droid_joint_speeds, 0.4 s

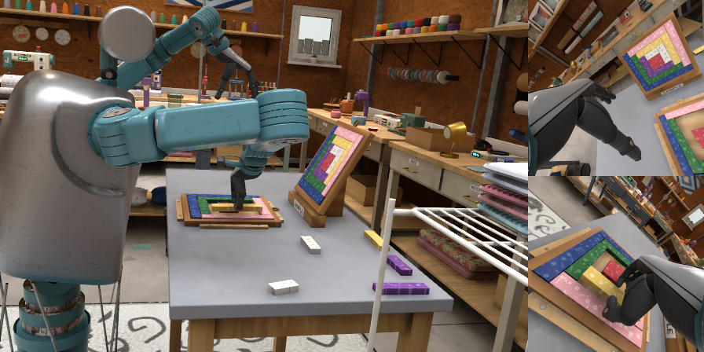R joints 123 41 -117 122 96 -33 3, 444 -64 33, -4 2 -100, 29 96 1, 12, tips 17 28 107, 17 64 108, 7 44 63. L joints 138 33 -80 103 88 -98 70, 510 114 312, 0 0 -100, -100 0 0, 96, tips 15 12 123, 21 -106 124, 4 -106 125. Torso joints 176. Base. Camera -106 -1160 411, 48 85 -23, 87 -48 8

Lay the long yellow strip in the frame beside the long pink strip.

[-0.06, -0.01, -0.02, -0.03, -0.03, 0.03, -0.03, 1.00, 0.000, 0.000, 0.000, 0.000, 0.000, 0.000, 0.000, 0.000, 0.000, 0.00, 0.00, 0.00, 0.00, 0.00, 0.00, 0.00, 0.00, 0.000, 0.000, 0.000, 0.000, 0.000, 0.000, 0.000, 0.000, 0.000, 0.000, 0.000, 0.000, 0.000]
